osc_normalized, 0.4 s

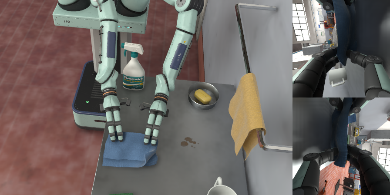R 876 198 944, 90 28 -34, 35 1 94, 8, tips 0 -19 175, 15 9 180, -15 16 176. L 882 338 952, 96 -15 -24, -24 3 -97, 8, tips 0 25 175, 15 -4 179, -15 -7 177. Camera 1562 323 2033, -64 -2 -77, -8 100 5

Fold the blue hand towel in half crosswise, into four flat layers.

[-0.157, -0.003, -0.069, 0.016, 0.215, -0.007, 1.00, 0.000, 0.000, 0.000, 0.000, 0.000, 0.000, 0.000, 0.000, 0.000, -0.156, -0.004, -0.098, 0.004, 0.344, 0.003, 1.00, 0.000, 0.000, 0.000, 0.000, 0.000, 0.000, 0.000, 0.000, 0.000]
